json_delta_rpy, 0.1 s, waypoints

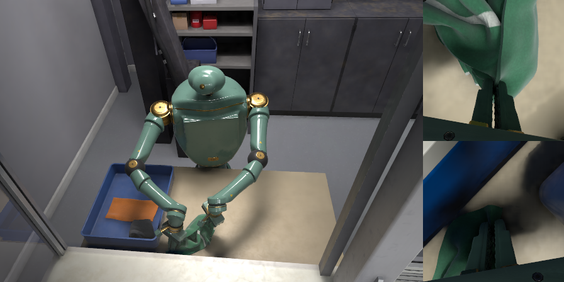R 611 -235 17, 24 -23 -94, -68 -73 0, 6. L 518 -50 69, -26 -16 -95, -83 -46 31, 5. Base. Camera 1330 -62 1334, -73 4 -68, 9 100 -4

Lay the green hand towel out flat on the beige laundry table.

{"right": {"position": {"x": 3.6, "y": 2.8, "z": -7.6}, "rotation": {"roll": 0.0, "pitch": 0.1, "yaw": -0.1}, "grip": 0.01}, "left": {"position": {"x": -2.7, "y": -2.5, "z": -0.5}, "rotation": {"roll": -0.2, "pitch": 0.1, "yaw": 0.4}, "grip": 0.06}, "base": {"forward": 0.1, "left": 0.2, "turn_left": 0.0}}
